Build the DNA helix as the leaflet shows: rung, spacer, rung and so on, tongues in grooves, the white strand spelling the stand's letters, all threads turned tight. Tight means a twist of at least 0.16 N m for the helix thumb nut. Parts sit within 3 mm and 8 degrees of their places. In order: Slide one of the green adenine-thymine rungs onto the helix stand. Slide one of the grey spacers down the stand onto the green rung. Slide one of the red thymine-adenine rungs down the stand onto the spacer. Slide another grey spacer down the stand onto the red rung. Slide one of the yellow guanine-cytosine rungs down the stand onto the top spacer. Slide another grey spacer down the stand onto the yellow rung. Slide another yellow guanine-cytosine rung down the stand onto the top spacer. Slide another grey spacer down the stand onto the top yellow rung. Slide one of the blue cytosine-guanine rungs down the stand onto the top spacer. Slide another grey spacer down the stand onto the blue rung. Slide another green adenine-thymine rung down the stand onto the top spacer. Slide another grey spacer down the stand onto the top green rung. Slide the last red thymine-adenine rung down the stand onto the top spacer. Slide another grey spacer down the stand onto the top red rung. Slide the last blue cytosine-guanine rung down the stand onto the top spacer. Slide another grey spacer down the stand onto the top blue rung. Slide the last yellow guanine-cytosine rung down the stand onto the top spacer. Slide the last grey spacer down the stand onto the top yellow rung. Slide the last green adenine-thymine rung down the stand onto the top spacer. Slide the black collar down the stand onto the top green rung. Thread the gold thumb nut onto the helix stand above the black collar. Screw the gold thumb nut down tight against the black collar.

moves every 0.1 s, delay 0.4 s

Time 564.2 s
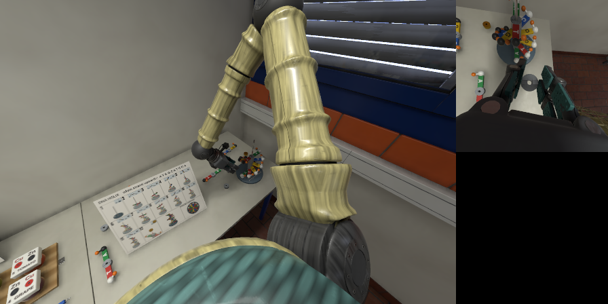C543 R507649386559577523536500407032e535499374 E458543

R521475524500518499500e526496493
R521476524500518499500e523498495
R522478525500518499500e522500496
R523480527500518499500e519501497
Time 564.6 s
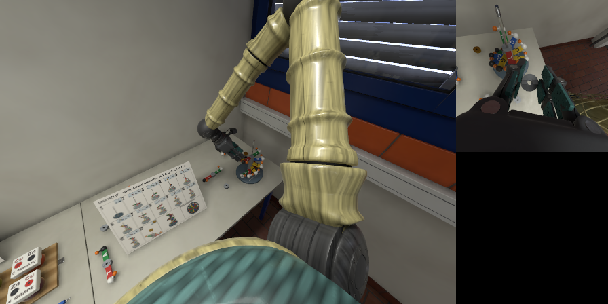C543 R516637396563577506509500400032e550495370 E458543

R524484528500518499500e517505500
R524488528501517499500e514507502
R521497525501515499500e510510505
R517504519500512500500
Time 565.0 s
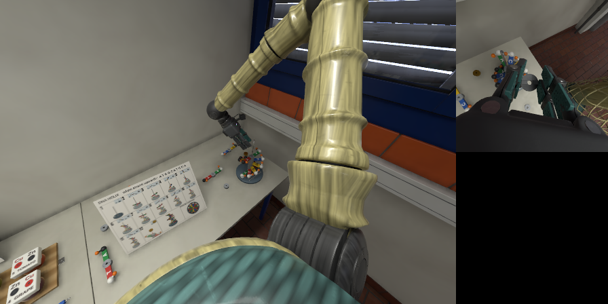C543 R525627407563577488482500402032e561496368 E458543

R511509512500507500500
R505510506500503500500
R501508502501501499500
R500505500
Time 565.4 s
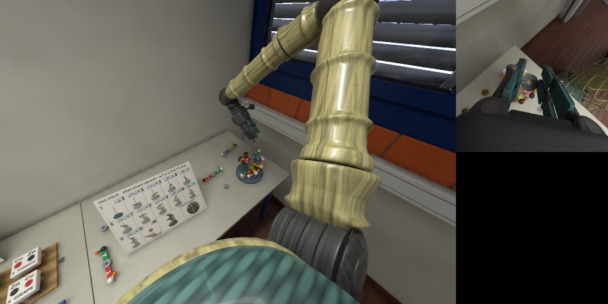C543 R535623418558577473458500409032e566500370 E458543

R500502500500500500500
R500501500
hold
hold
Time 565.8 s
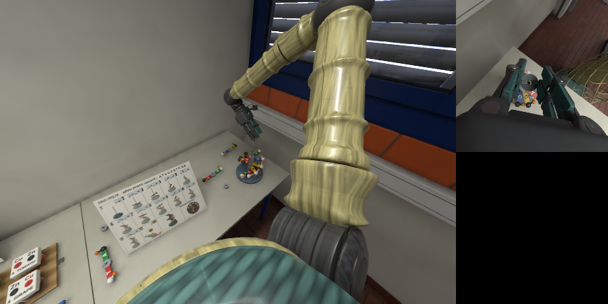C543 R538627421557577470453500412032e565502372 E458543

hold
hold
hold
hold
